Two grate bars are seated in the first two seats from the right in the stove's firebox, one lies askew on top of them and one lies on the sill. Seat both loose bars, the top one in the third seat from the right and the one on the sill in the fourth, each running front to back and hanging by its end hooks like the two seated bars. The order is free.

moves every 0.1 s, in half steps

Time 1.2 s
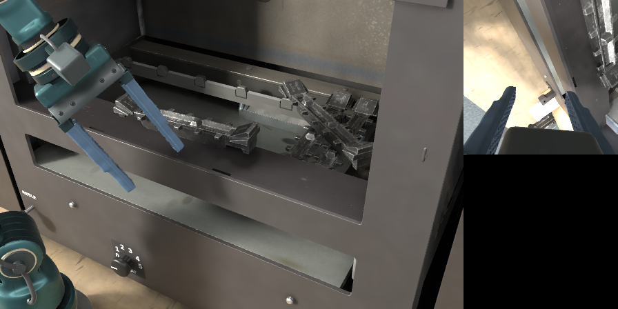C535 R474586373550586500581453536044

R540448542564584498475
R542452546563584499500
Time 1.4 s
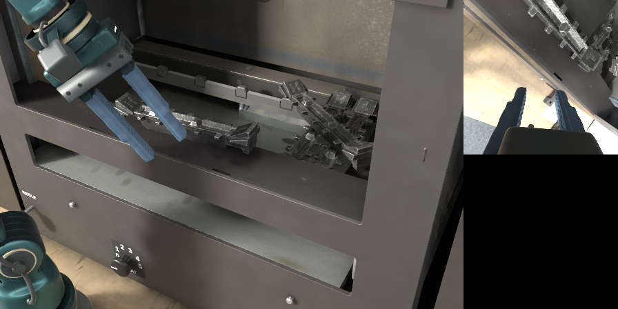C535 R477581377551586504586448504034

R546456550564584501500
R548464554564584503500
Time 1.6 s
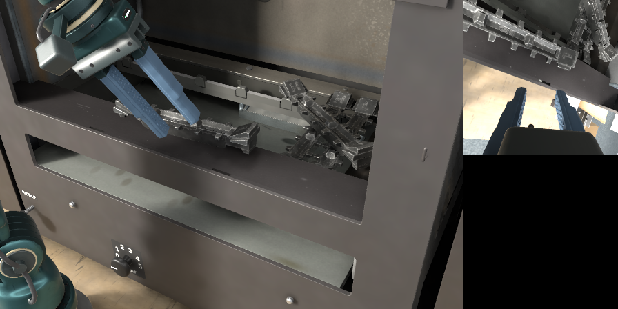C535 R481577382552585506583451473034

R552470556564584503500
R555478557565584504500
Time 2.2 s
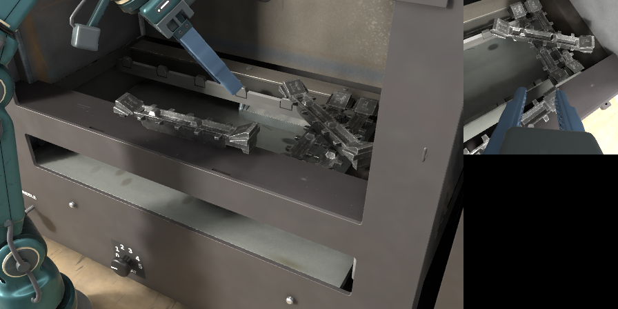C535 R496573397557581513533492406034

R557506558565584509500
R555512555565584509500
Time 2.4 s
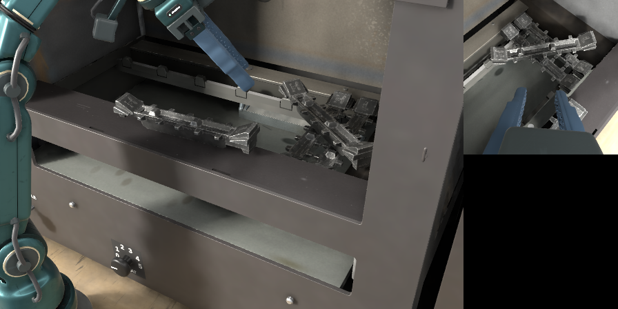C535 R501574403558580514507512401034

R554516551564584510500
R551520546564584510500
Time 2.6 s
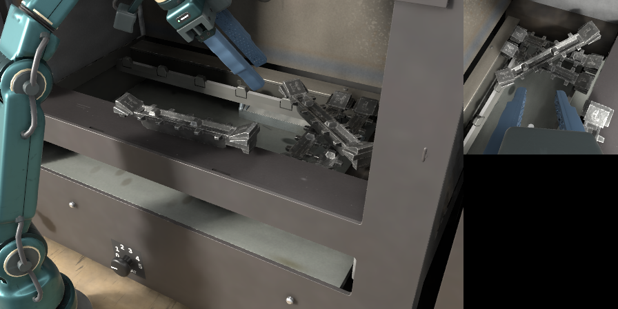C535 R506576407559579514482530407034

R549526542565584511500
R544528533560580512500
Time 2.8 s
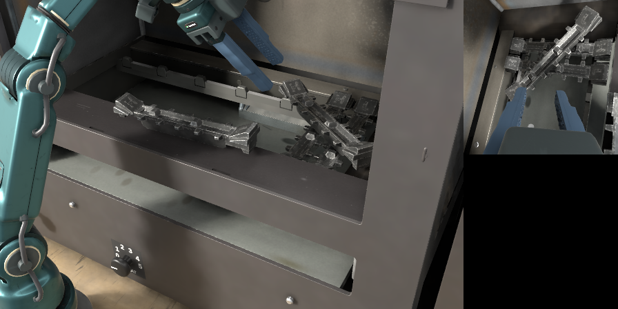C535 R510578411560579514458546422034

R538530525556574512500
R530526518547564512500
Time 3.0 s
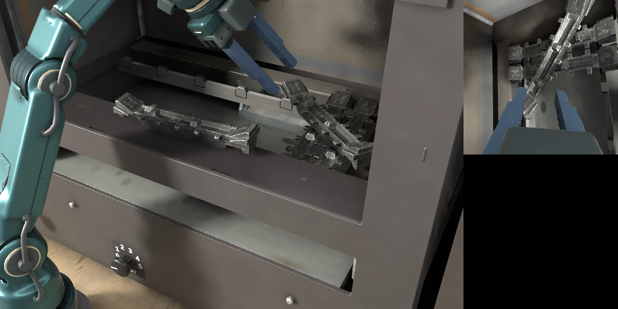C535 R513581413560579514441555441034

R523524513540552511500
R515516508526536507500
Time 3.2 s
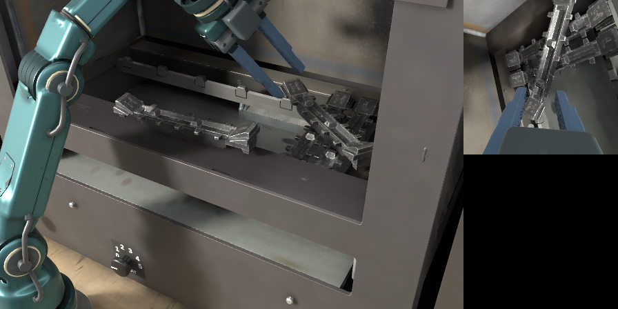C535 R515583414560579513431559458034

hold
R503502501504506500500
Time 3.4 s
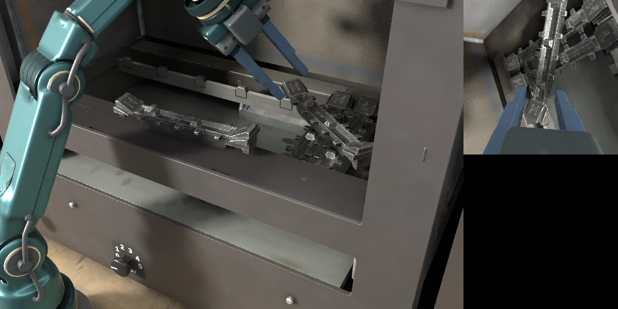C535 R516583414560579513429560464034

R500500500
hold
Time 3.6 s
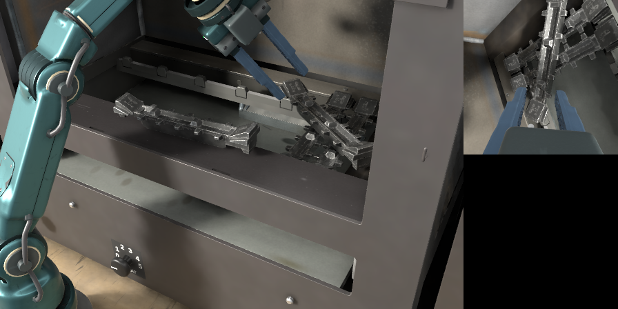C535 R516583414560579513429560464034

hold
R503506501499500503500
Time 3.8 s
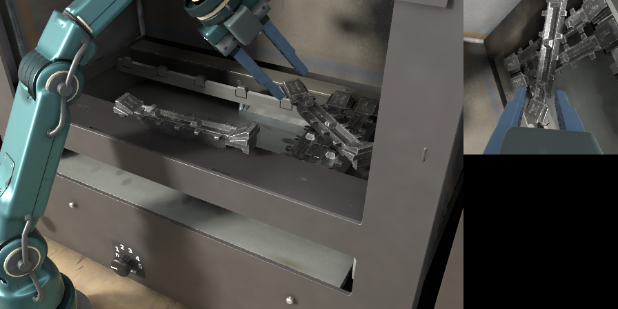C535 R516583414560579513429560464034

R508516503498500505500
R513524504497500508500
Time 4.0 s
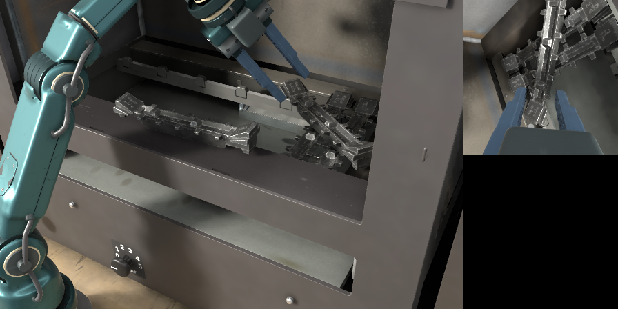C535 R517585414558580513428559463034

R516526505497500508500
R518526504497500506500
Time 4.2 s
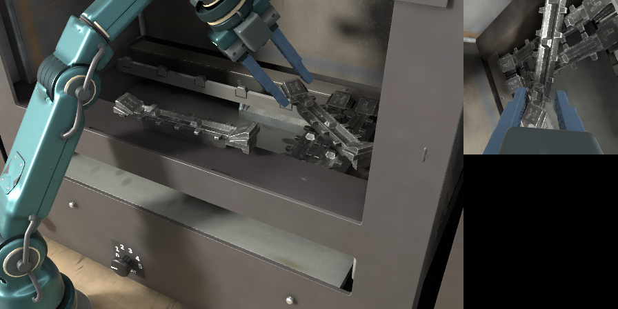C535 R518587415556582512426556463034

R515524503
R515522503497500504500
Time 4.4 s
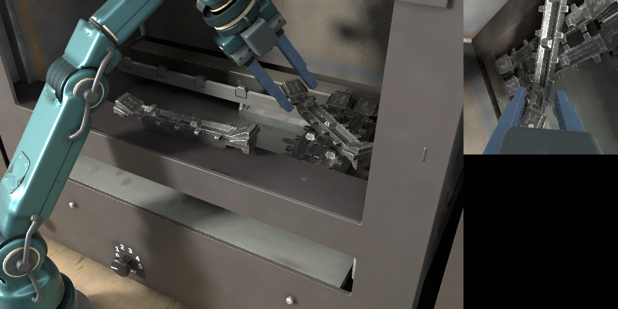C535 R519590415555582511426555462034

R515522503
R515522503499500503500
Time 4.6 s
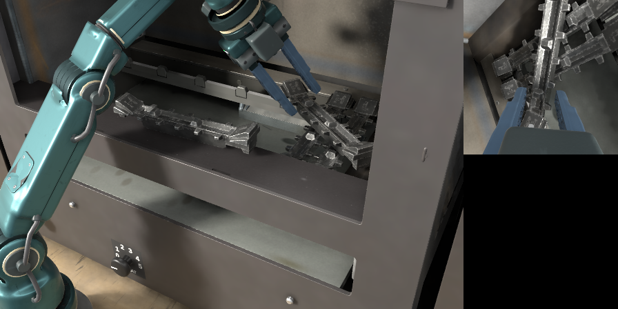C535 R521591415555583511425554462034

R515522503
R513520502499500503500
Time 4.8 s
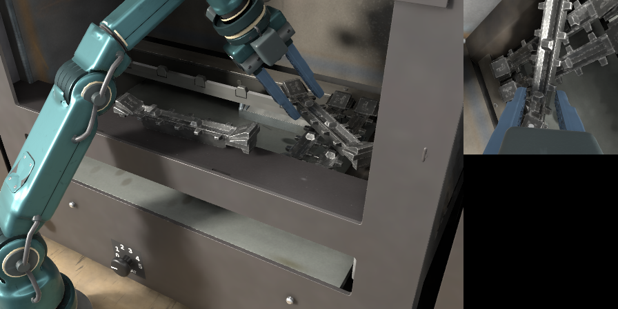C535 R522593416554583511425554462034

R513520502
R510516502
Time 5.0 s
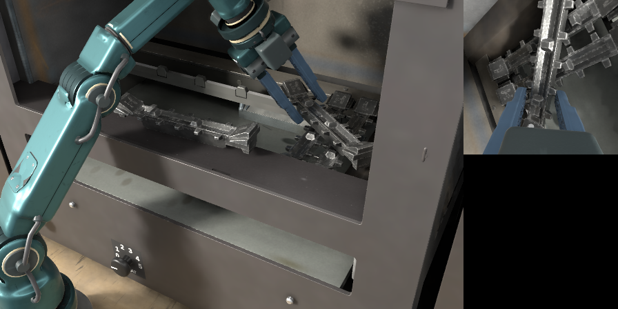C535 R523595416553584511424553462034

R507512501
R505506502
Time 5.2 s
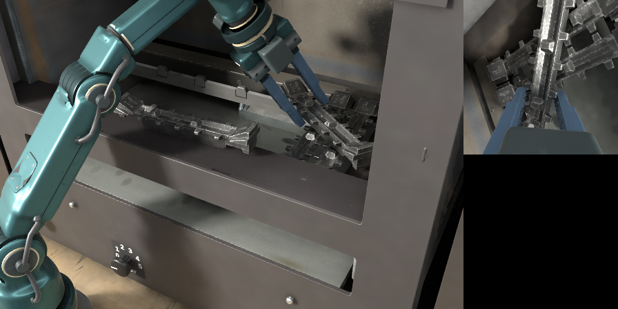C535 R524596416553584510424553462034

hold
hold
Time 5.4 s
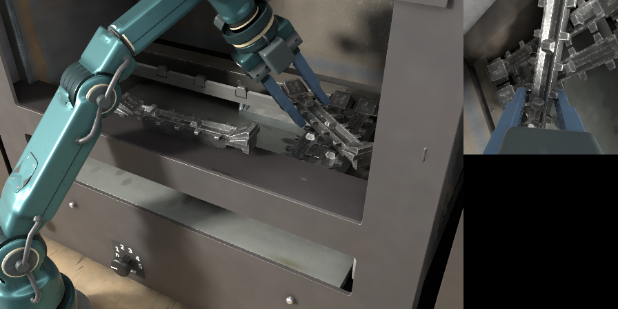C535 R524596416553584511424553462034

hold
R500500500500500500466
hold
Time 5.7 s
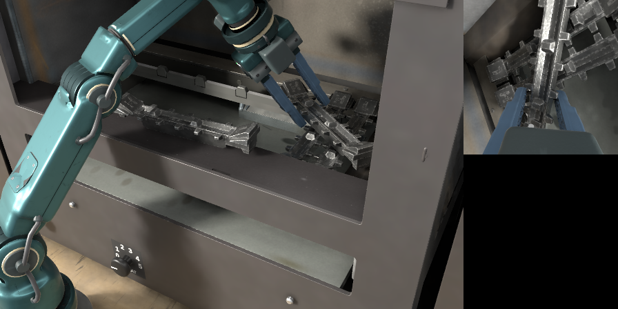C535 R524596416553584511424553462028

R500500500
hold
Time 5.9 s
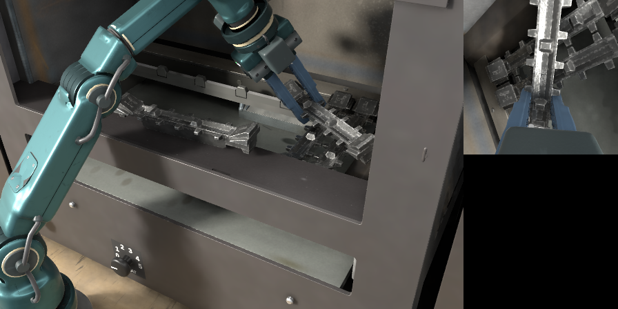C535 R524596416553584511424553462021

hold
R500502500498500501500
hold
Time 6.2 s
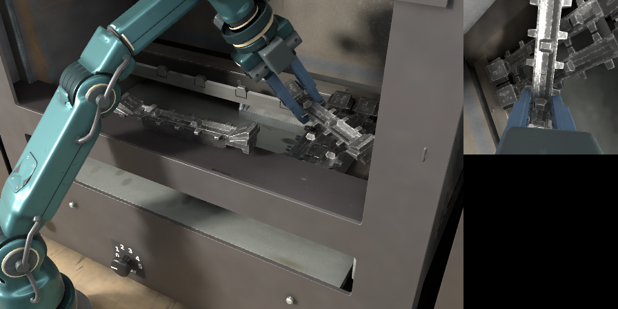C535 R524596416553584511424553462021

hold
hold
